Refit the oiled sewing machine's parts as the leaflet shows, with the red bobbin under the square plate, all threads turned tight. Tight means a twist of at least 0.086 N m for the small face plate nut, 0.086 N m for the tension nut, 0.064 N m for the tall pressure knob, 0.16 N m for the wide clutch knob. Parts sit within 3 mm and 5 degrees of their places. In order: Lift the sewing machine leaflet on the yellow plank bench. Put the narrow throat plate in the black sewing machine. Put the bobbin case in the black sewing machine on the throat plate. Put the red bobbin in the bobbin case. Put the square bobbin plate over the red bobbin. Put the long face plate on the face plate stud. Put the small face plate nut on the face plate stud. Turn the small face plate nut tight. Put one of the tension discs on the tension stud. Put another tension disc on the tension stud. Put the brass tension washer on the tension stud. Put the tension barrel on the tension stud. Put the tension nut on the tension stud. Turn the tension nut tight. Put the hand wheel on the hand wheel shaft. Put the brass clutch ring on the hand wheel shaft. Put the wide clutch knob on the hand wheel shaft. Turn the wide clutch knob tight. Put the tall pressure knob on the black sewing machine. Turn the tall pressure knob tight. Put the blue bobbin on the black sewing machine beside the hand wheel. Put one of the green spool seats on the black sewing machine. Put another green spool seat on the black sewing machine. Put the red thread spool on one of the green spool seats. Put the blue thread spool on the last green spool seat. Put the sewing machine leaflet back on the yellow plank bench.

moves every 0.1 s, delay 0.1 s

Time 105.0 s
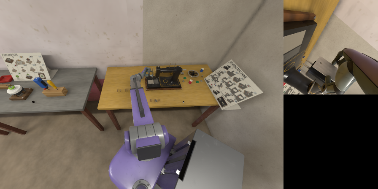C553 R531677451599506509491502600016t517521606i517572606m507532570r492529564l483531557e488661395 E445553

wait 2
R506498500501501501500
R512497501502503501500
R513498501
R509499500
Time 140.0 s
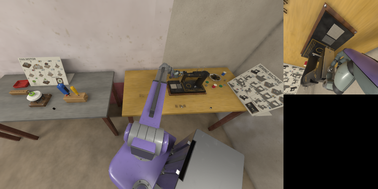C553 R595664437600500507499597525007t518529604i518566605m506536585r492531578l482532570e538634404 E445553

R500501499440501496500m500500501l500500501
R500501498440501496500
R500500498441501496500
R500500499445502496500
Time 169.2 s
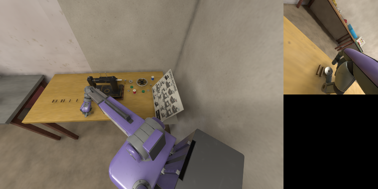C553 R376714356476597496488493401018t517522605i517574606m506536586r492531579l482532571e406659370 E445553

hold
hold
hold
Rt500503500i500496500
Rt500507499i501493499
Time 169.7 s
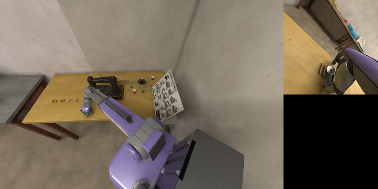C553 R376716356476597496489493401018t517522605i517574606m506536586r492531579l482532571e405661371 E445553

Rt500510499i501490499
Rt501509500i501495500
Ri501495500
Rt500496499i500499499r500500499l501500499
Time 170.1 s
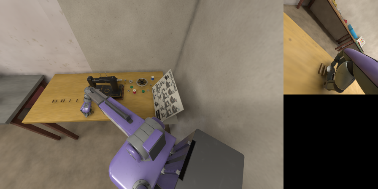C553 R376716356476597496489493401005t517531604i518565605m506536586r492531579l482532571e405660371 E445553

Rt500497498i501496497m500498496r500499496l501499497
Rt500499498i501496497l502499496
Rt500504499i501493498m500498496r500499496l502499496
Rt500503500i500496500m500498496r500499496l502499496
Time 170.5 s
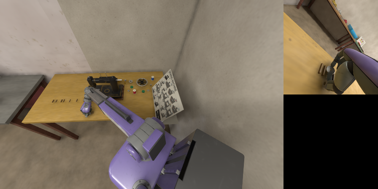C553 R376716356476597496489493401006t518528603i519563603m506535583r492531576l482532568e405661371 E445553

R501497500m501499496r500499496l501499496
R501495500i501496498m501499496r500499496l501499497
R502492500m500499496r500499496l500500498
R503490500m500499496r500499496
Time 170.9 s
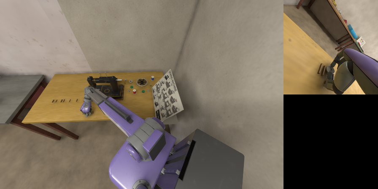C553 R376715356476597496489493401003t518530604i518563605m507533579r492529572l484530563e405660370 E445553

R503488500
R503488500m500500498r500500497l500501499
R503489500
R503491500
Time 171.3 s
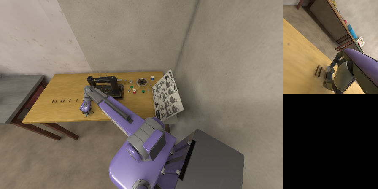C553 R377711356476597496489493401002t518530604i519563605m507532575r492529569l483530561e406656370 E445553

R502494500
Rr500500498
hold
hold
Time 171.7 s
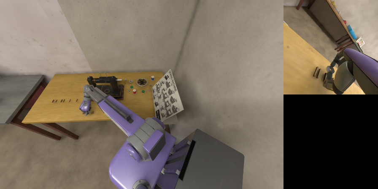C553 R377709356476597496489493401003t518530604i519563605m507533574r492529568l483531560e406654370 E445553

R501490500499501500500
R502481500499503500500
R509478500496512498500
R516483501493522495500
